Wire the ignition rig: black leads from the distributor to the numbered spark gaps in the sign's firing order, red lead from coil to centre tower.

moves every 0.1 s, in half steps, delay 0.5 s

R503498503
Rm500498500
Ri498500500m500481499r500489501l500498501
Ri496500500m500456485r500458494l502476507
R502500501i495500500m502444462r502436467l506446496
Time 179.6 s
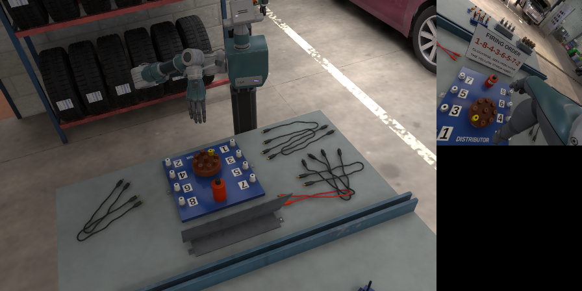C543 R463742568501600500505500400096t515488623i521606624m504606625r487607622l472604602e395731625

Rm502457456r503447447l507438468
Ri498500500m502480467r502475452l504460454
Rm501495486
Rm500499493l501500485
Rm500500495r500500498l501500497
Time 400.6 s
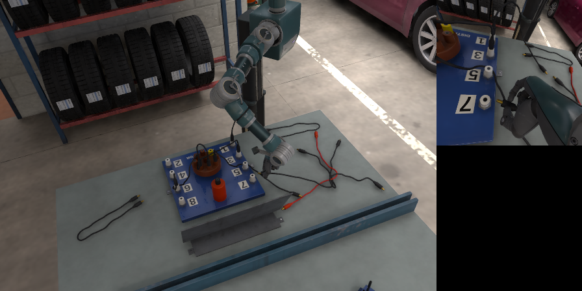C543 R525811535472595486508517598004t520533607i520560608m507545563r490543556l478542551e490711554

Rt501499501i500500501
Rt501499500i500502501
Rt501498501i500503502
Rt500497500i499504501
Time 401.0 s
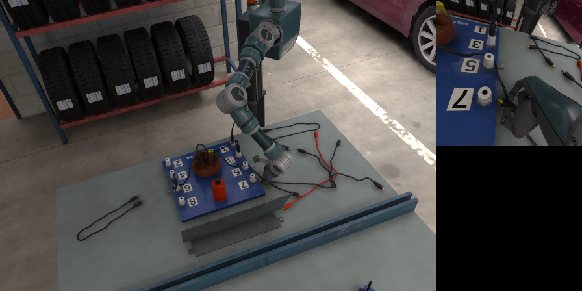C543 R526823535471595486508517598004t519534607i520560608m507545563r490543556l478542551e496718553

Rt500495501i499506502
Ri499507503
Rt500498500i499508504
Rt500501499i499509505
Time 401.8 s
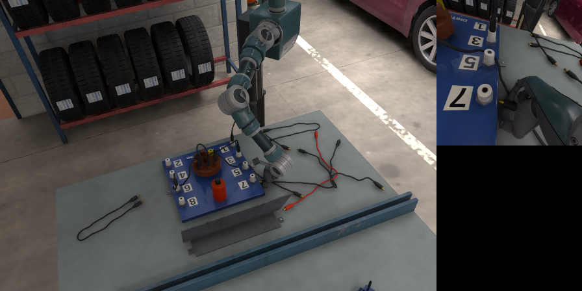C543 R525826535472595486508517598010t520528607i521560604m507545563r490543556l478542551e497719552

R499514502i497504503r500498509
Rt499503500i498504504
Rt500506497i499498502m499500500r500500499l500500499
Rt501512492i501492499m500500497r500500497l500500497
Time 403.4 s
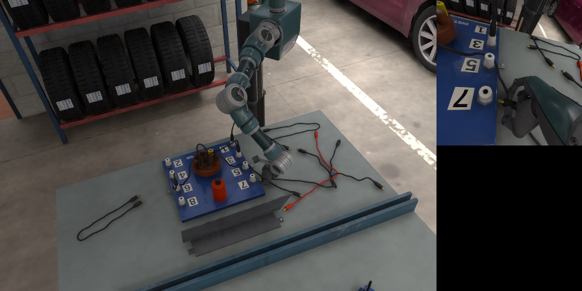C543 R525821535472595486508517598002t518535606i524561608m506544566r490540559l479540554e494716553

R499500504
Rm500501500r499501499
R504490501
R515472494
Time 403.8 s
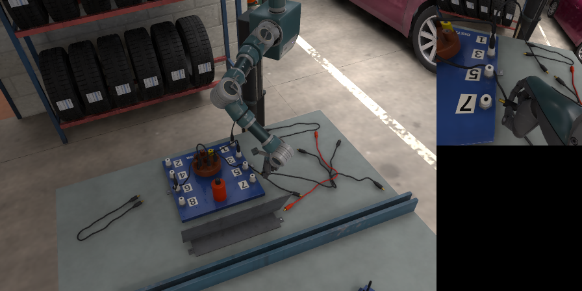C543 R525811535472595486508517598002t518535606i519561608m506544563r490541558l479541552e490711554

R534454487498492500500
R551444483496480501500
R564442477494468501500
R568442474494462501500
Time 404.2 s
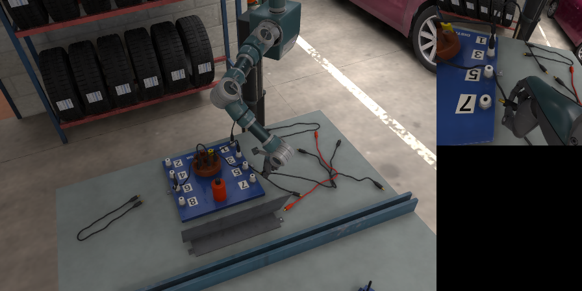C543 R525811535471595486508517598002t518535606i519561608m506545563r490542556l478541551e490711554

R567446473494460501500
R565450473494460501500e549502481
R561454474495462503500
R558456475495462503500
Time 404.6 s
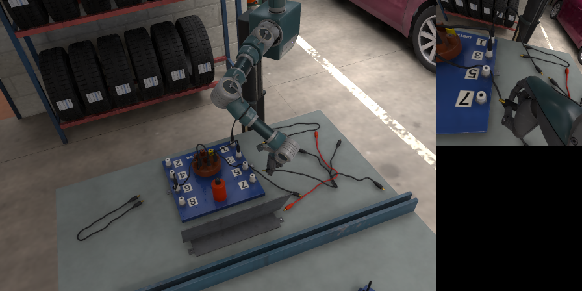C543 R531803533472595483502518598003t518535606i519561608m506545563r490542556l478541551e491711553

R556460476496460501500
R552464476496460501500
R549468475497460503500
R545472476495462503500
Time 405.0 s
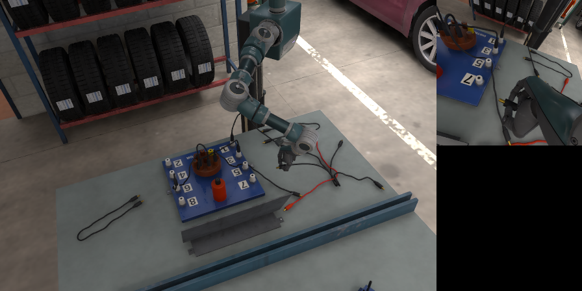C543 R544793526478594473476522595003t518535606i519561608m506545563r490542556l478541551e499712550

R544476477497460503500
R541478475497460503500
R539482474497460505500
R537486474497462505500
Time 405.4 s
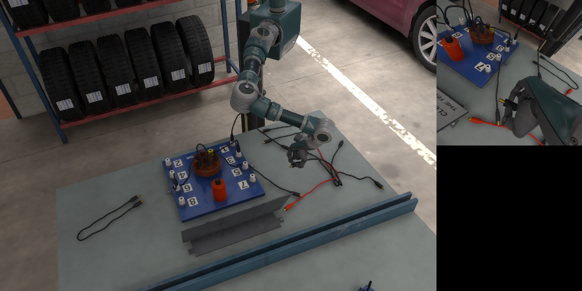C543 R556784520485593465451524584003t518535606i519561608m506545563r490542556l478541551e508712548

R533494475497460505500
R529498474497460505500
R522506472500460506500
R519516470500462508500
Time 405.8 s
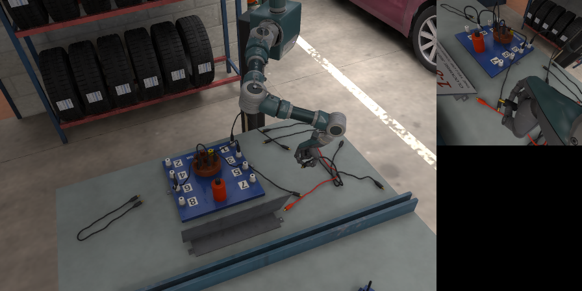C543 R565780515494591460429524566003t518535606i519561608m506545563r490542556l478541551e516712546

R511528468500462508500
R502542468502462510500
R490560468505464513500
R479580466506466515500
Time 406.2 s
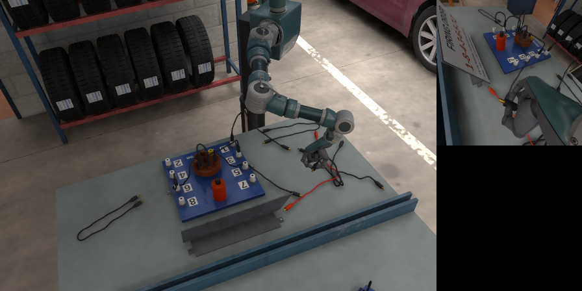C543 R573778509502591458413522544003t518535606i519561608m506545563r490542556l478541551e522712545

R471592466506470515500
R464598472505476513500
R464596480505482513500
R472588488504488509500
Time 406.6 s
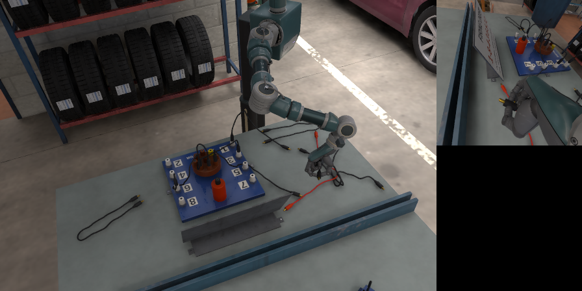C543 R575784502508591460403517519003t518535606i519561608m506545563r490542556l478541551e525713545

R482572494503492505500
R489554499
R494534501
hold
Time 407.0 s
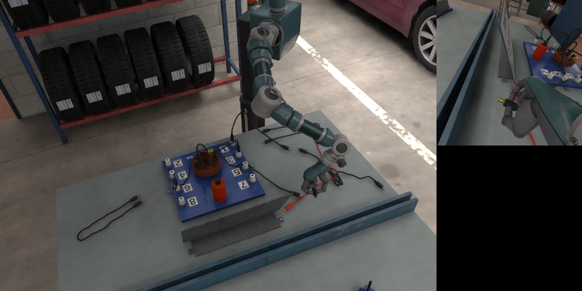C543 R570802495506594466400506499003t518535606i519561608m506545563r490542556l478541551e528720547

hold
hold
hold
hold
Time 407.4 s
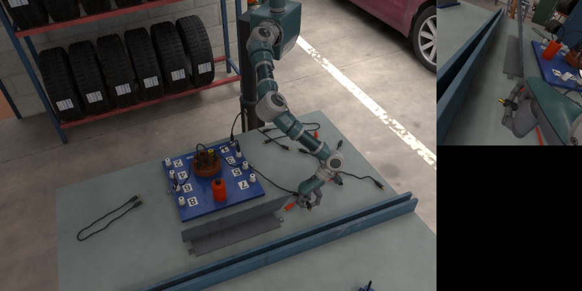C543 R566817492503595469400501493003t518535606i519561608m506545563r490542556l478541551e533727549

hold
hold
hold
hold
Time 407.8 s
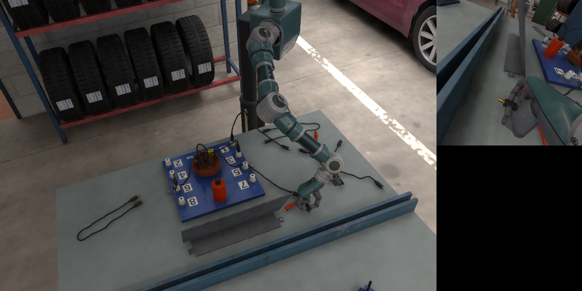C543 R566819492504595469400501493003t518535606i519561608m506545563r490542556l478541551e533729549

R501510504
R501522504
R501526504
R499516502t501512493i502487493r500501500
R499508502t500504498i500495498r500501500
Rt500499500i500501500r500499500
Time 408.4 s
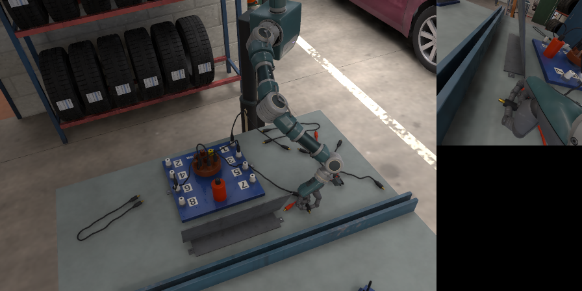C543 R566819492504595469400501493003t518535606i519561608m506545563r490542556l478541551e533728549

Rr500499500
Rt500498501i500502500
Rt500497500i500502500
Rt500494501i499506500m500499502r500500501l500499501
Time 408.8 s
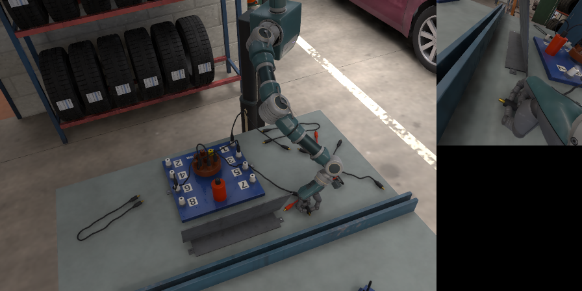C543 R566824492504595469400501493003t518535606i519561608m506545563r490542556l478541551e536731550

Rt500492500i499506500m500499505r500498503l500499504
Rm500498507r500499506l500499503
Rm500499507r500499504l501499506
Rt499498500m500500506r500500503l501499504
